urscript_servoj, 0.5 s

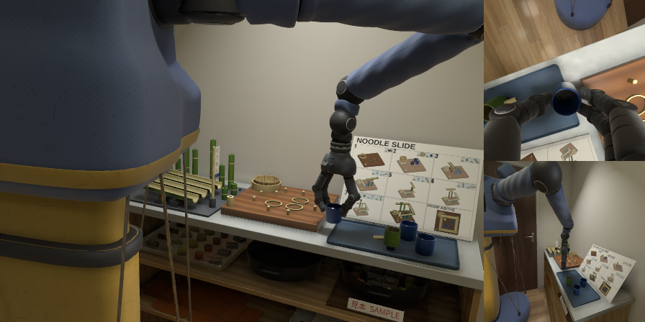R joints 91 76 -121 120 -64 -14 75, 510 -505 896, 0 0 -100, 56 83 0, 41, tips 0 -31 176, 15 32 178, -15 32 178. Torso joints 861. Base. Camera -751 -499 1341, 94 22 -24, 23 -97 3
servoj([1.5860, 1.3185, -2.1070, 2.0860, -1.1095, -0.2482, 1.3080])
rq_move(187)
set_thumb([0.000, -0.031, 0.176])
set_index([0.015, 0.032, 0.178])
set_middle([-0.015, 0.032, 0.178])
set_torso([0.861])
set_base([0.000, 0.000, 0.0000])

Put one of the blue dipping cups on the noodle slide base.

servoj([1.6054, 1.0974, -2.0889, 2.0629, -1.1211, -0.2102, 1.5203])
rq_move(212)
set_thumb([0.000, -0.019, 0.172])
set_index([0.015, 0.021, 0.176])
set_middle([-0.015, 0.021, 0.176])
set_torso([0.857])
